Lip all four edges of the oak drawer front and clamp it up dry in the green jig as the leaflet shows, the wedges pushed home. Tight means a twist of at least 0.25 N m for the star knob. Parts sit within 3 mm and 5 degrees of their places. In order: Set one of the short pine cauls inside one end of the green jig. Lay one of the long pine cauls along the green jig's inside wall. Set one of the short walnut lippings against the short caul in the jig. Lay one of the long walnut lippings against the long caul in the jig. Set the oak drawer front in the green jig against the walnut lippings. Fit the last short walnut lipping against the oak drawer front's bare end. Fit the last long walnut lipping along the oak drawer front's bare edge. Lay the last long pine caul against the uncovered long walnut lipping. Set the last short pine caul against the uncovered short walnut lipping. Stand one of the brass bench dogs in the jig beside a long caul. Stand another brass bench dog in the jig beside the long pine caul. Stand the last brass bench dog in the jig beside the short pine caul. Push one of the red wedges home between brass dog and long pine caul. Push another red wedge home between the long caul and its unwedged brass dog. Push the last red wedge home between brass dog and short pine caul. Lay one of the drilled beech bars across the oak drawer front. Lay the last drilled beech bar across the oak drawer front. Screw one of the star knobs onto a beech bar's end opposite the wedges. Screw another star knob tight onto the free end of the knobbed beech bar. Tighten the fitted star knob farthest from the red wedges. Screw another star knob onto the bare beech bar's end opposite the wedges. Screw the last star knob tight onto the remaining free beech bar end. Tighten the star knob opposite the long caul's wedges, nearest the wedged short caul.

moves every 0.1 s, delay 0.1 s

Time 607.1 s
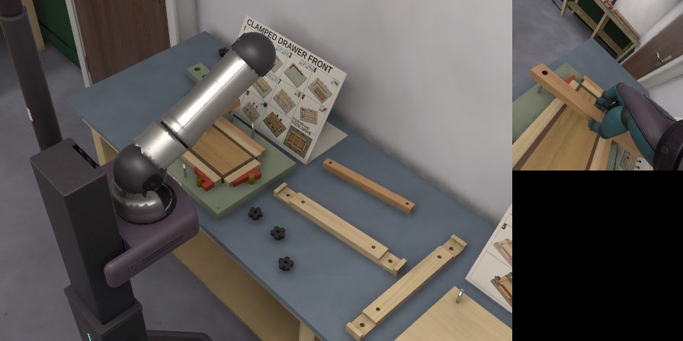C545 R455831633500600500428500570020t516528625i521564626m504563625r488561622l472559609e497718555

R499500499499497500500
R498501499499497500500
R499503499
R500506499500499500500
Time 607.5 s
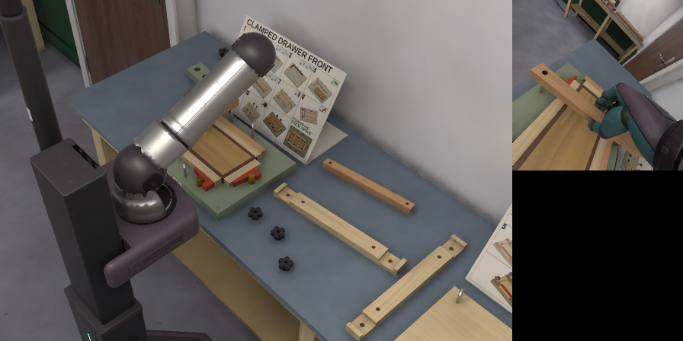C545 R455831633500600499426500567020t516528625i521564626m504563625r488561622l472559609e497719556

R500508498
R500508498
R500505498
R500502499
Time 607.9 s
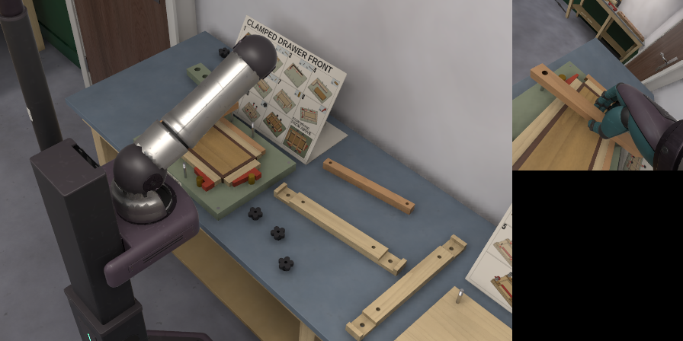C545 R455834633499600499426500567020t516528625i521564626m504563625r488561622l472559609e498721557

hold
hold
hold
R500507498
R500514498
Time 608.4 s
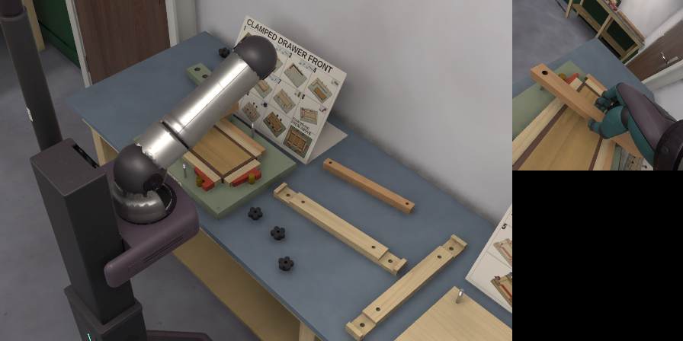C545 R455835633500600499426500567020t516528625i521564626m504563625r488561622l472559609e498722557

R500519498
R500518499
R500512499
hold
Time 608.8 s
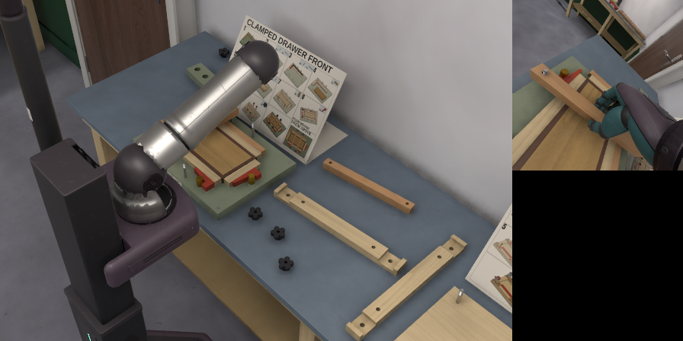C545 R455841633499600499426500567020t516528625i521564626m504563625r488561622l472559609e499726559

hold
Rt498518495i500490497r500499500
hold
Rt499513496i500492498m500496498
Rt500505499i500497499m500499499r500499500
Rt500499500i500501500m500501500r500501500l500501500
Rt500497500i500503500m500503500r500503500l500504500
Rt500495500i500505500m500505500r500505500l500506500
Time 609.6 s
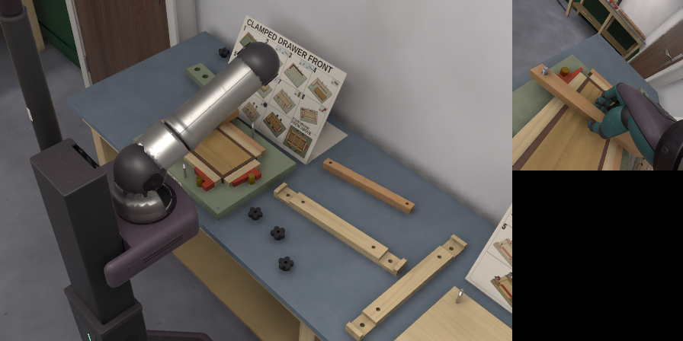C545 R455842633500600499426500567022t516527625i521565626m504563625r488562622l472560609e499727559

Rt500487499i500513499m500514500r500516500l498518500
Rt500490500i500511500m500512500l499516500
Rt499495500i500506500m500507500r500509499l501512499
hold
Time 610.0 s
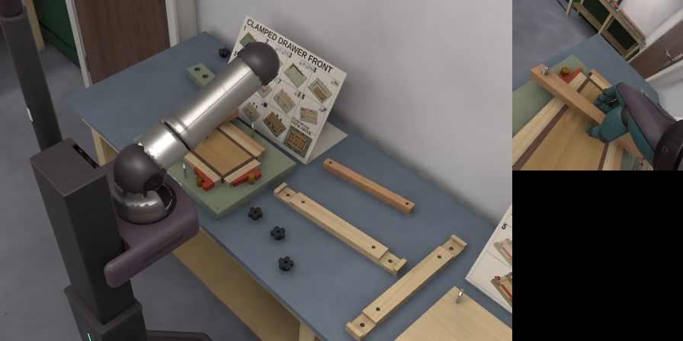C545 R455842633500600499426500567045t516516624i521576625m504576625r488576622l471576610e499727559

hold
R500497498
R501486498
R505474497500501500500
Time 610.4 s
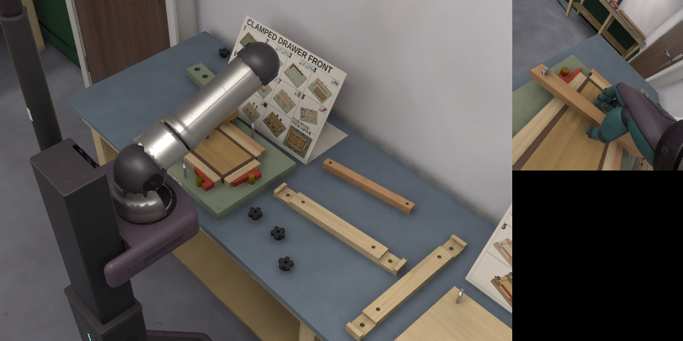C545 R455842633500600499426500567046t515516625i521577626m504577625r488578621l473580609e499727559

R519470492501506500500
R535474486501512500500
R551487480500517500500
R559497477500520500500
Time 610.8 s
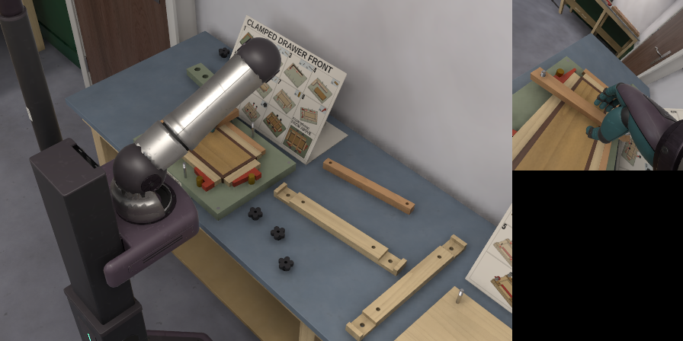C545 R463833630500600500432500573046t515516625i521577626m504577625r488578621l473580609e500720553

R562505476500521500500
R562507476500521500500
R562507476500521499500
R562507476500521499500
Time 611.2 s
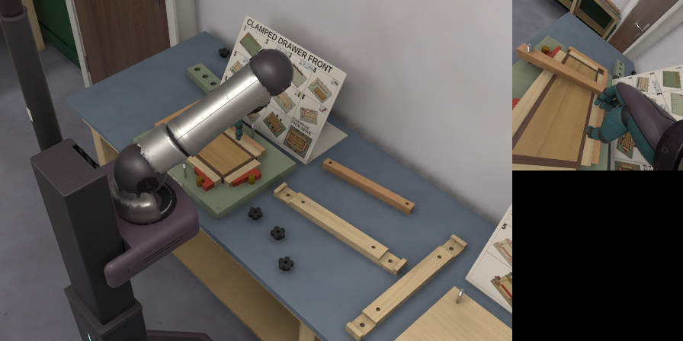C545 R484834622499600500452500588046t515516625i521577626m504577625r488578621l473580609e506719540

R562507476500521499500
R562507476500521500500
R562507476500521500500
R562507476500521500500
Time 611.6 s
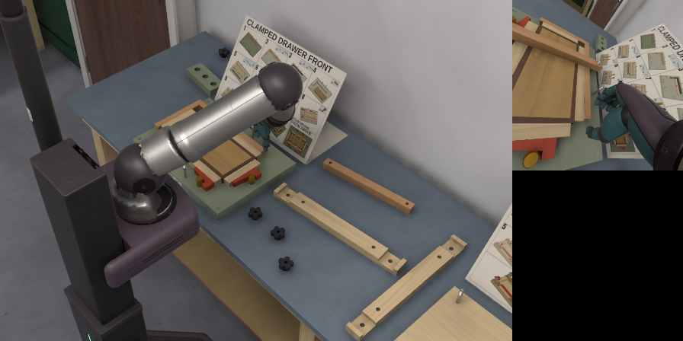C545 R506837614500600500476500597046t515516625i521577626m504577625r488578621l473580609e510720530

R562507477500521499500
R562507477500521499500
R561507477500521500500
R562507476500521500500
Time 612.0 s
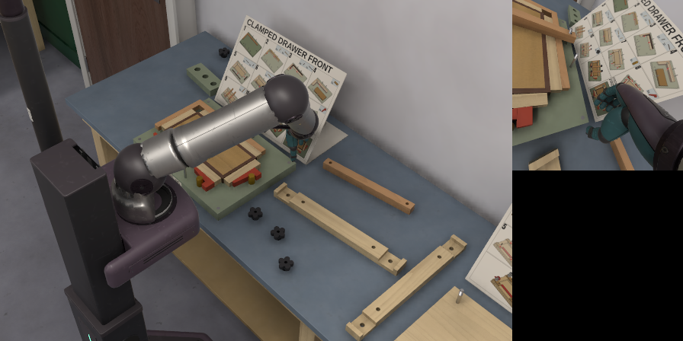C545 R528839607500600500501500600046t515516625i521577626m504577625r488578621l473580609e513722522

R562506476500521499500
R562506476500521499500
R561507477500521499500
R562507477500521499500
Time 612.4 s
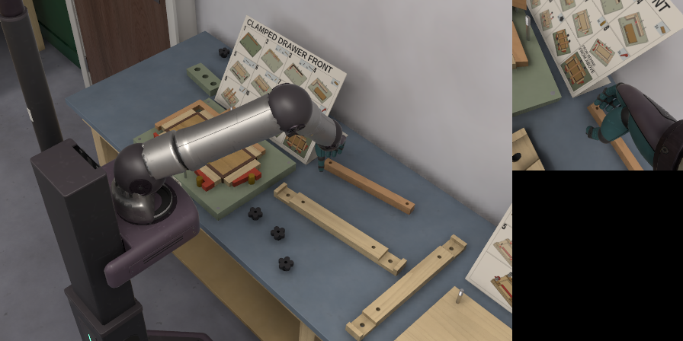C545 R549842598500600500526500597046t515516625i521577626m504577625r488578621l473580609e515725519

R562507477500521499500e503510509
R559506478500520499500e503511512
R550505481500517499500
R539503485500514500500
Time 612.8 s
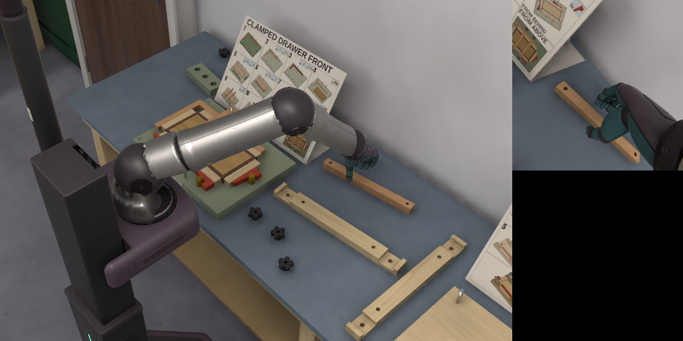C545 R571845591500600500549500587046t515516625i521577626m504577625r488578621l473580609e517729521

R523502491
R510500496
R501500499500501499500
hold
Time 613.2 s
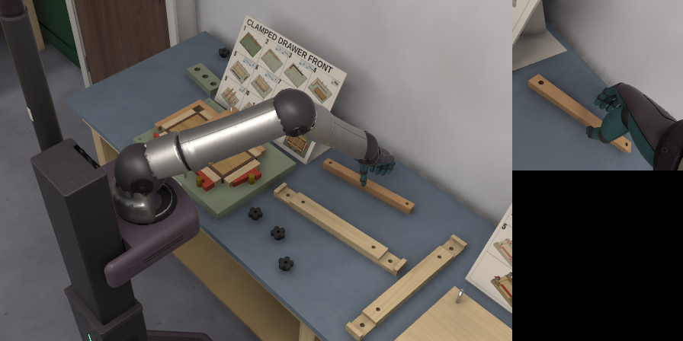C545 R579846588500600500557500582046t515516625i521577626m504577625r488578621l473580609e517732523

hold
R499505500t500506500i500495500m500495500r500495500l500494500
R498511500500501500500
R498518500t500506500i500495500m500495500r500495500l500494500
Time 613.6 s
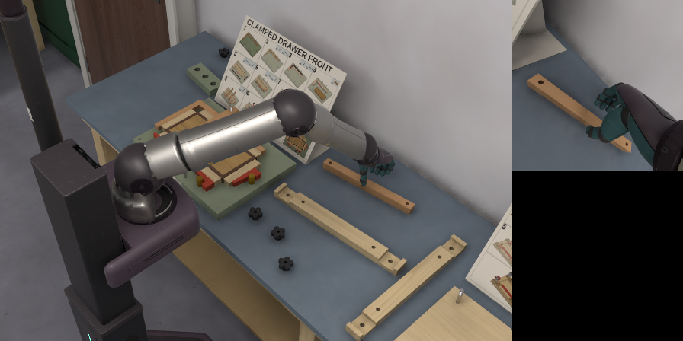C545 R579847588500600500557500582041t515519625i521575626m504574625r488575621l473577609e517732523

R499519500t500505500i500495500m500495500r500495500l500494500
R499518499t500505500i500494500m500495500r500495500l500494500
R499514499t500505500i500494500m500495500r500495500l500495500
R499508499t500505500i500494500m500495500r500495500l500495500
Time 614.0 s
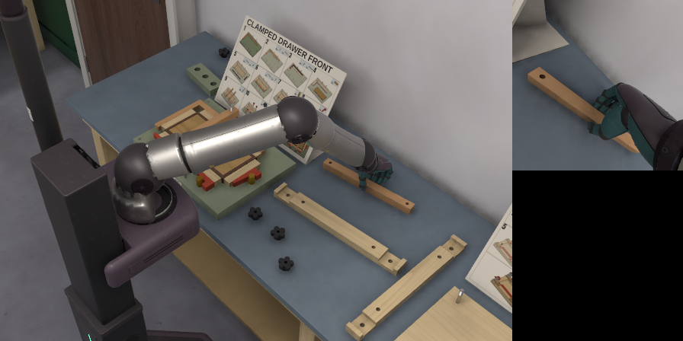C545 R579853588500600500558500581028t515525625i521568626m504568625r488569621l473569609e519737523

Rt500505500i500499500m500495500r500495500l500495500
Rt500501500m500495500r500495500l500496500
Rt500504499i500497499m500499500r500494500l500495500
Rt501511497i500493499m500498499
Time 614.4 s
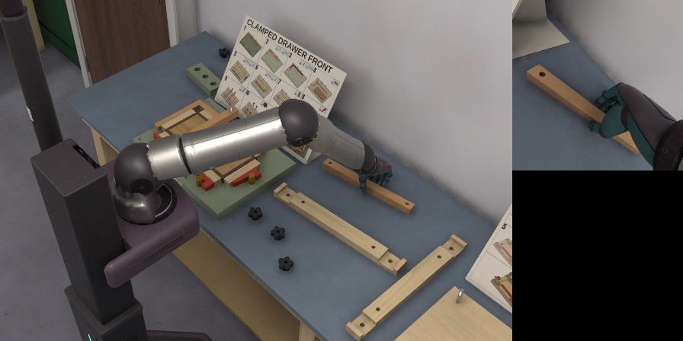C545 R579855588500600500558500581023t515527625i521566626m504564626r487563622l472563609e519739523

Rt501518495i500490498m500497498r500498499
Rt502519494i500490497m500496498r500497499
Rt501520494i499489497m500495498l500499500
Rt501519494r500498499
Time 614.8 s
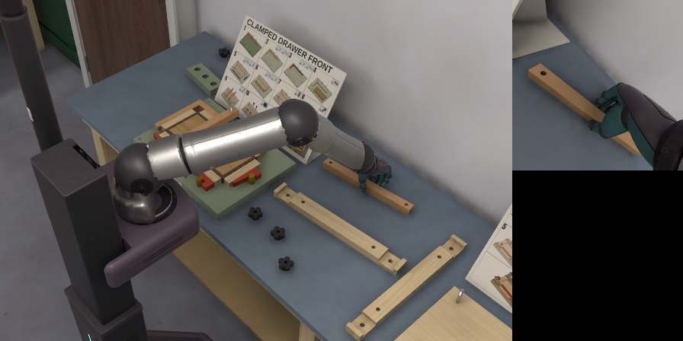C545 R579855588500600500558500581020t516529625i521564626m504563625r487562622l472560609e519739523

hold
Rr501498499
hold
R499500501
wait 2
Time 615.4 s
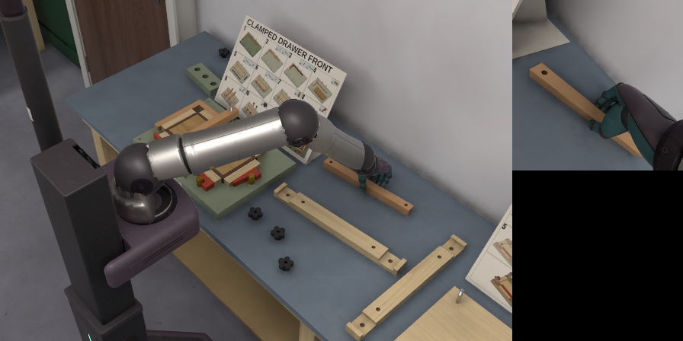C545 R579855588500600500558500581020t516529624i521564626m504563625r488562621l472560609e519739523

hold
hold
R498486499
R497472499500499500500
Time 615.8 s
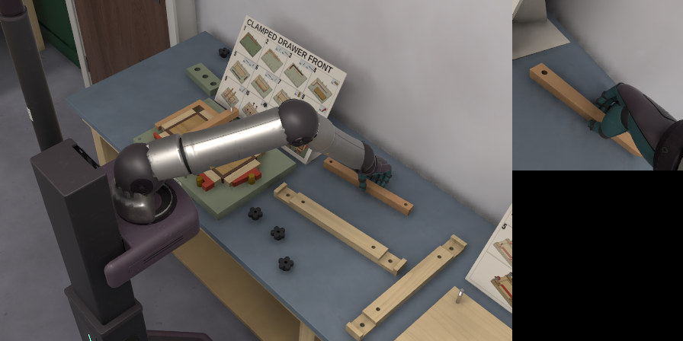C545 R578855588500600500558500581020t516529624i521564626m504563625r488562621l472560609e519739523

R494455501500498500500
R486448502500495500500
R474449506500490500500
R461456509500486500500t500518494r500498500
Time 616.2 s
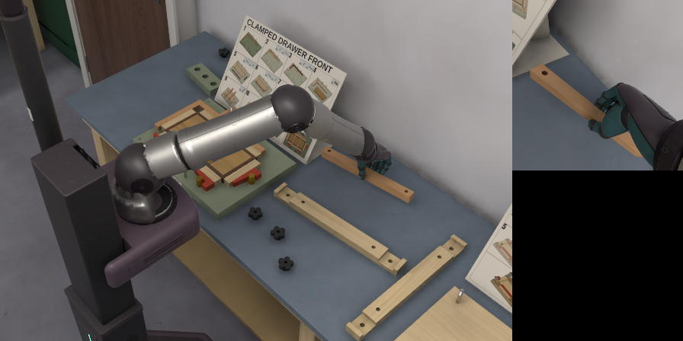C545 R576840589500600500555500583020t516529624i521565626m504563625r488562621l472560609e516729522

R449469512500481500500
R441480514500478500500
R436489515500476500500
R434493515500475500500
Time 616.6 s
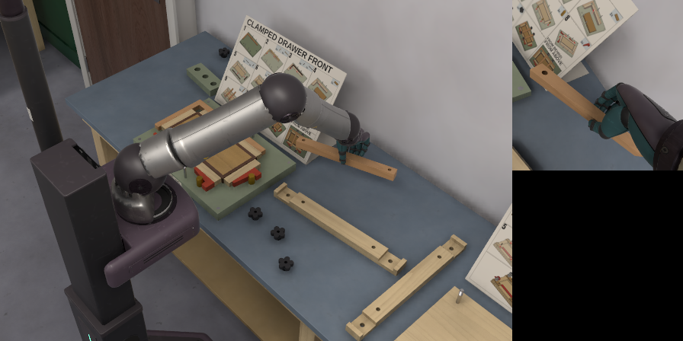C545 R558830593501600500535500594020t515529624i521565626m504563625r488562622l472560609e511718518

R433495515500474500500
R433496516500474501500
R433496516500475501500
R432496516500475501500
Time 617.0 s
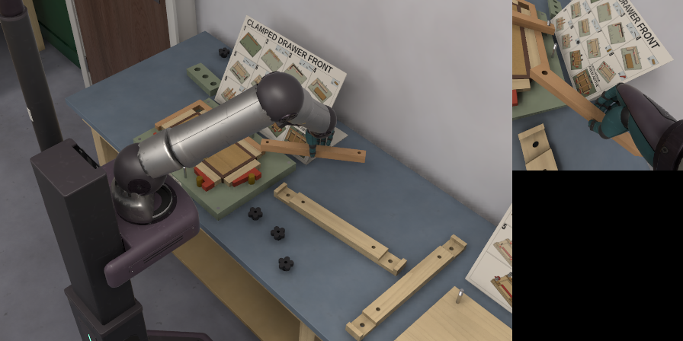C545 R536829599501600500505500600020t515529624i521565626m504563625r488562622l472560609e510715515

R433496516500475500500t499518495r500497499
R433496515500475500500
R433496515500475500500
R433496515500475501500e495498521
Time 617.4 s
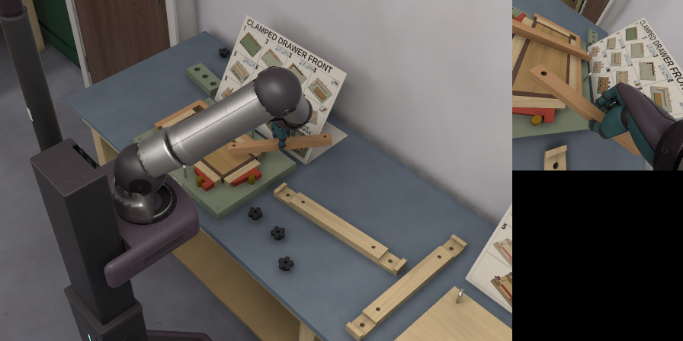C545 R512828604501600500475500597020t515529625i521564626m504563625r487562622l472560609e509713517

R433496516500475501500
R433496516500474501500
R433497516500475500500
R436500514500476500500
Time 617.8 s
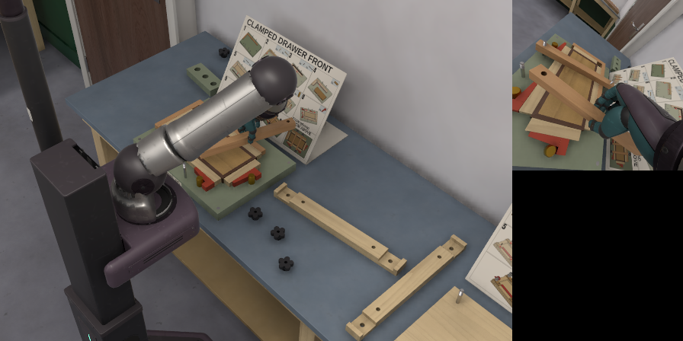C545 R489827610500600500447500585020t515529625i521564626m504563625r487562622l472560609e507713525

R449508511500481500500
R464514507500487501500
R481513503501493501500
hold
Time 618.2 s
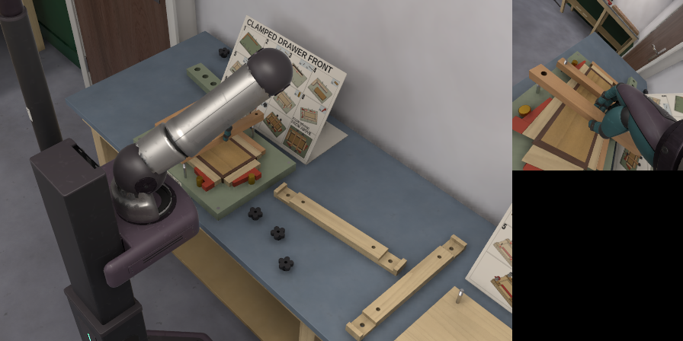C545 R472830614500600500430501571020t515529625i521564626m504563625r487562622l472560609e505715535

hold
R500499498500500500500
hold
hold
R500499499500499500500
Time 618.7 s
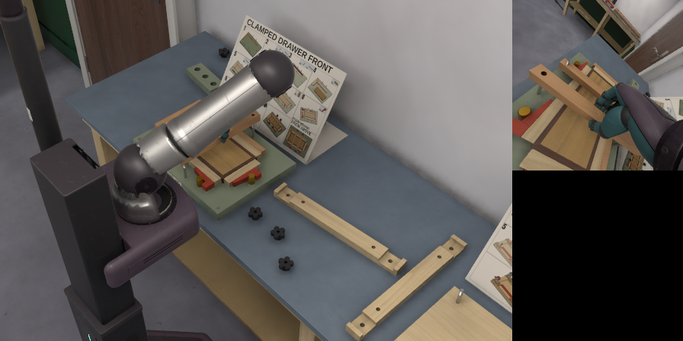C545 R471831614500600500429500570020t515529625i521564626m504563625r487562622l472560609e506717536

R501499498500498501500
R501500498
R501501498499499501500
R500504498
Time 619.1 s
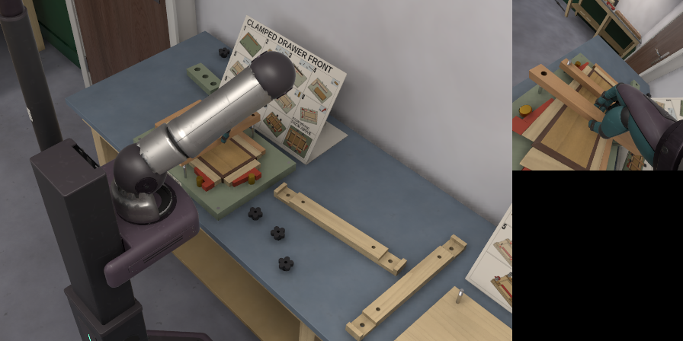C545 R472831614499600500428499569020t515529625i521564626m504563625r487562622l472560609e507717536

R500506499
R500507499
R500507499m501496499
hold
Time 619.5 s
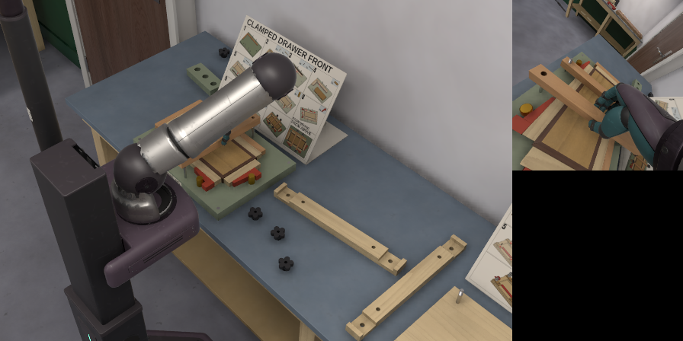C545 R472834614499600499427500569020t515529625i521564626m504563625r487562622l472560609e507719537

hold
R500500499
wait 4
R500499498
hold
hold
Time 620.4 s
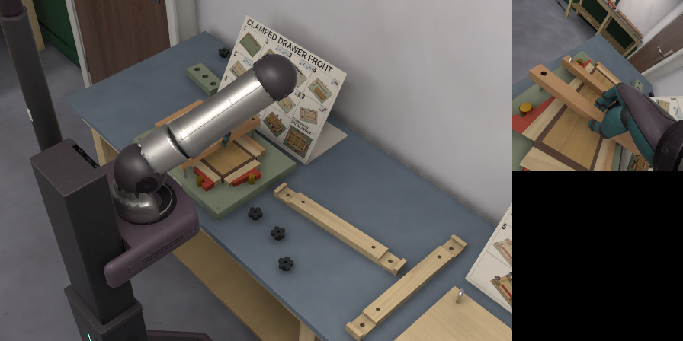C545 R472835614499600499427500569020t515529625i521564626m504564626r487562622l472560609e508720537

R500507498
R500515498
R500520499
R500518499
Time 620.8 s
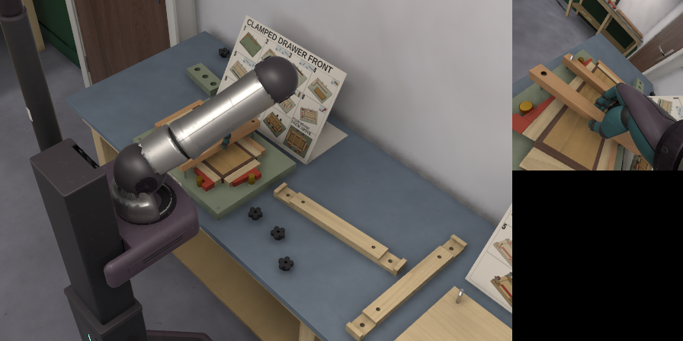C545 R472838614499600499427500569020t515529625i521564626m504564626r487562622l472560609e509722538

R500512498t500517495i500488496r501496498
hold
hold
Rr500498499
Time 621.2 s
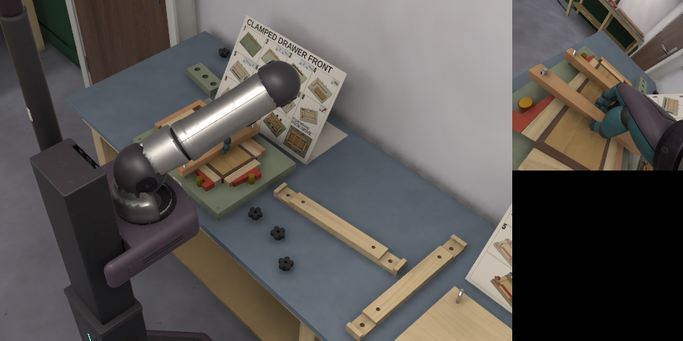C545 R472842614499600499427500569020t515529625i521564626m504564626r488562621l472560609e510726539

hold
Rt500513497i500491498m500497499
Rt500504499i500497499m500499500r500499500
Rt500499500i500501500m500501500r500501500l500501500
Rt500497500i500503500m500503500r500503500l500504500
Rt500495500i500505500m500505500r500505500l500506500
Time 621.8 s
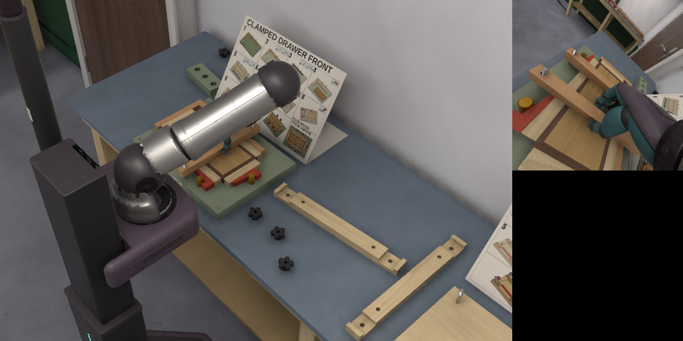C545 R472842614499600499427500569023t515528625i521566626m504565626r488563621l472560609e510726539

R500499499t500490499i500510499m500511499r500511500l500513501
Rt500493499i500507499m500508499l500512500
Rt500496500m500504500l500509500
hold
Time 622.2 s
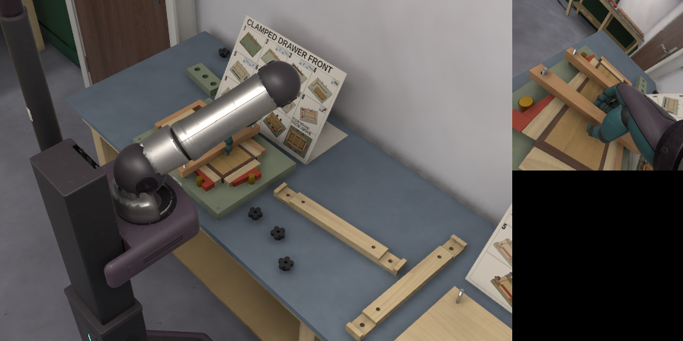C545 R472842614499600499427500569041t515519624i521575625m504575625r488574621l472574609e510726539

Ri500499500l500502500
R500497499t500501500
R500486498
R502475494501499500500
R508470481
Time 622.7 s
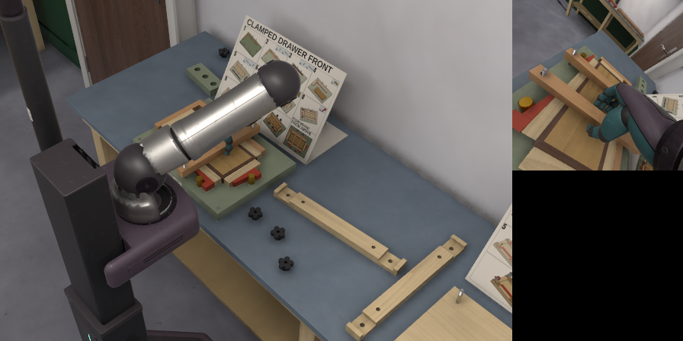C545 R472841614499600499427500569040t515519624i521574625m504574626r488575621l472577609e510725539

R514474467500498500500
R517484461
R515494464500498500500
R510500477
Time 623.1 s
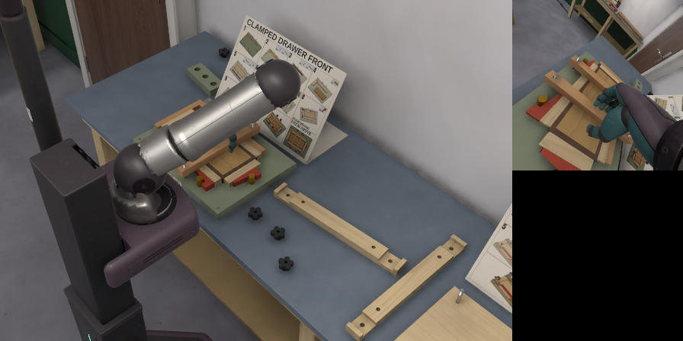C545 R476832605499600500426500567040t515519624i521574625m504574626r488575621l472577609e509718528

R504501489
hold
hold
hold
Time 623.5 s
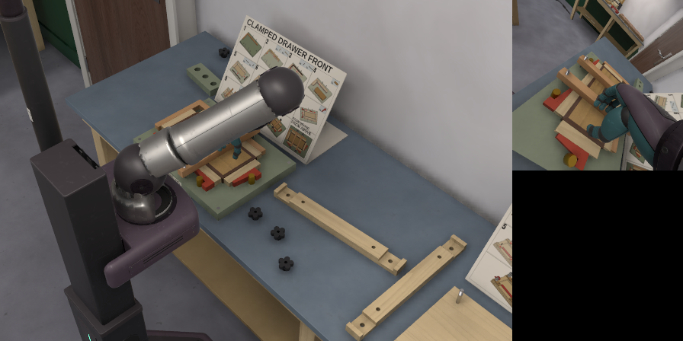C545 R479832600499600500425499567040t515519624i521574625m504574626r488575621l472577609e511718523

Rt500497500i500505501m500502500r500499500
Rt500487501i501515502m500510501r500488495l501494499
Rt500477500i502521501m501521501r501473479l504476491
Rt500474499i502525498m502526500r502467455l507463469
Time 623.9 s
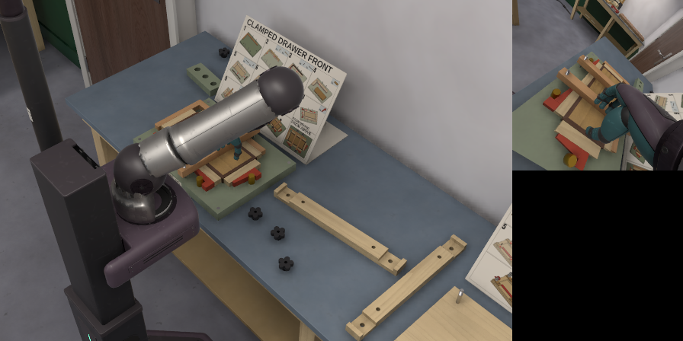C545 R478832600499600500425499567057t515511625i522585627m504581626r487566618l473572608e510718523

Rt500481497m502521498r502481458l505473459
Rt500490498r501494473l501489464
Rm500504499l500499482
hold
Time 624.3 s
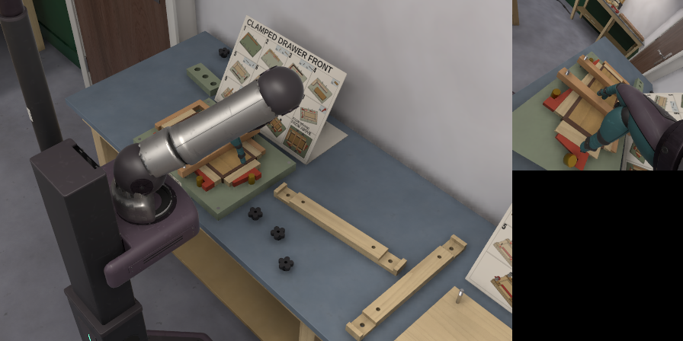C545 R478832600499600500425500567096t515488623i523605624m506606625r490540571l478539564e510718523

Rr500501496l501501497
R500499497t500506501i500495501m500493500
R505501487t500512501i500488501m500487500
R511503474500499500500t500514501i500487500m500487500e502499481
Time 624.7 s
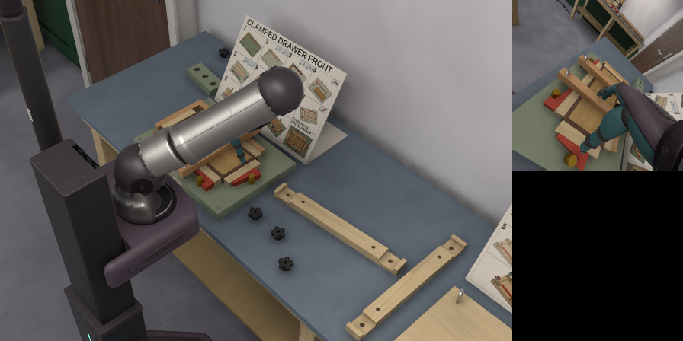C545 R479832599499600500425500567096t515490623i523602625m506602625r490540567l479539559e510718523

R518505459500498500500t500511501i500489500m500487500
R523507449i500489500m500488501
R526508443500498500500i500490500m500490500
R527509440500498500500t500502498i500496500m500495500
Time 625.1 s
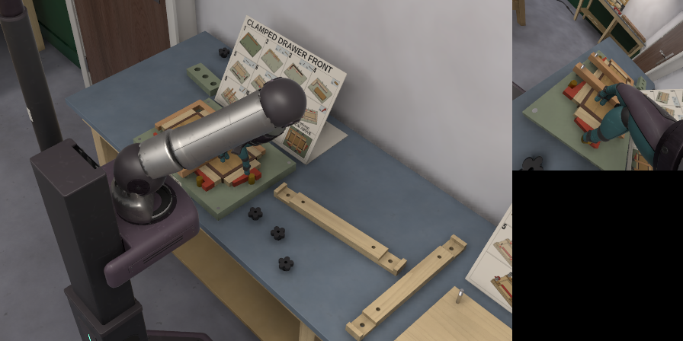C545 R485834586499600500424500565066t515504626i523585626m506585626r490540567l479540559e511717513

R527508440500497500500t500508499i500497500m500497500
R526508440500497500500t500502500i500499500m500499500
R526508441499497500500t500503500i500495499m500496499r500500499
R526509441499497500500t500504500i500499500m500499500
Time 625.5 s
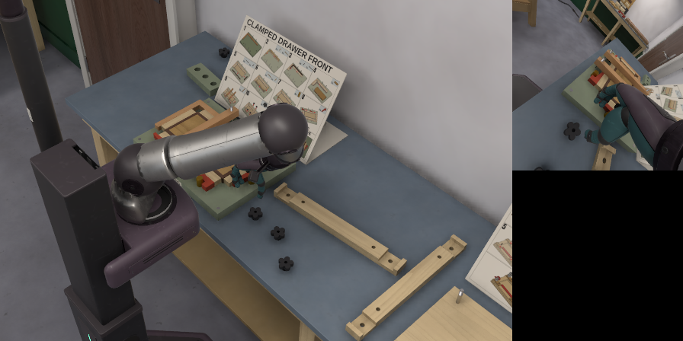C545 R495837565499600500422499563058t515508625i523581625m506581625r490540566l479540559e511719495

R527509441t500506500i500498500m500498500
R527508441500498499500t500504500i500501501m500502501
R526508441500497499500i500501500m500501500
R526508441
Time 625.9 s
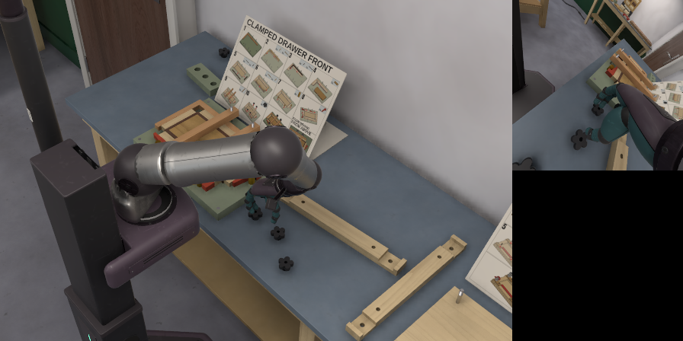C545 R504840545500600500420499561051t515513625i523579626m506580626r490540566l479540559e508721481

R526509441499497500500
R526508443499497500500
R521507451
R516505463
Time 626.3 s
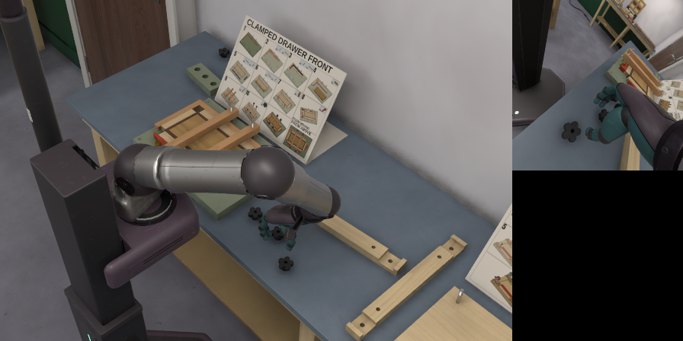C545 R514843525500600500418500558052t515513625i523580625m506580625r490540566l479540559e504723470

R509503478
hold
hold
hold
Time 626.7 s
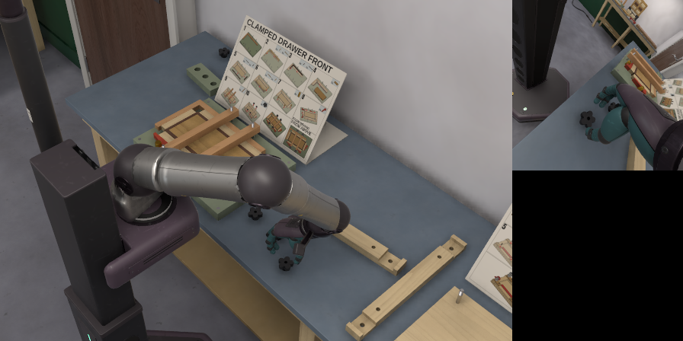C545 R517844517500600500418500557052t515513625i523580625m506580625r490540566l479540559e502725466

hold
hold
hold
R498499502
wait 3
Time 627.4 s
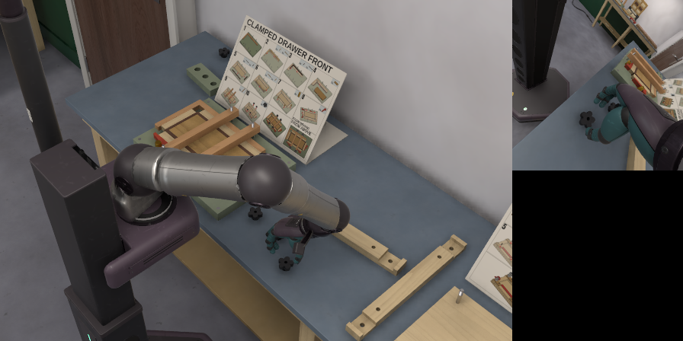C545 R517844517500600500418500557052t515513625i523580625m506580625r490540566l479540559e502724466

R499500500
hold
R499503500501499500500t500505500i500495500m500495500
R500509500501498499500
R500515499t500505500i500495500m500495500
R500519499t500504500i500495500m500495500
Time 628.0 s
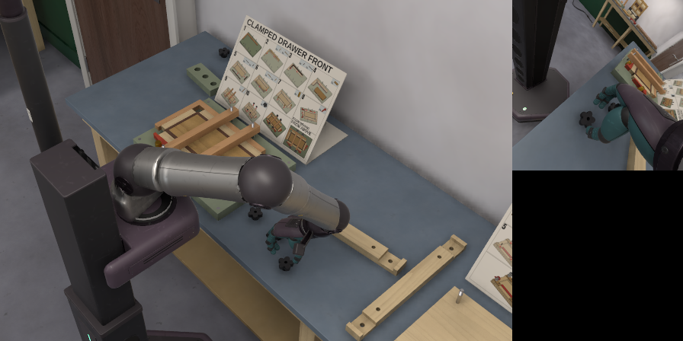C545 R517845517500600500418500557045t515517625i523577625m506576625r490540566l479540559e503726466

R500519500t500504500i500495500m500495500
R499517500t500504500i500495500m500495500
R499511500t500505500i500495500m500495500
R499506500t500505500i500495500m500495500
